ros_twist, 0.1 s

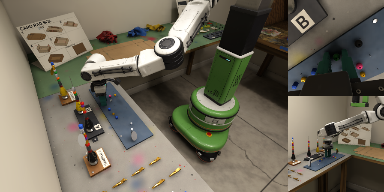R 845 -93 842, 0 0 -100, -42 -91 0, 25. Base. Camera 1029 573 1447, -42 -63 -65, -84 55 0

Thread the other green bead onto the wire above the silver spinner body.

twist: {linear: {x: 0.000, y: 0.000, z: 0.000}, angular: {x: 0.00, y: 0.00, z: 0.00}}
gripper: {position: 0.000}
cmd_vel: {linear: {x: 0.000, y: 0.000}, angular: {z: 0.00}}
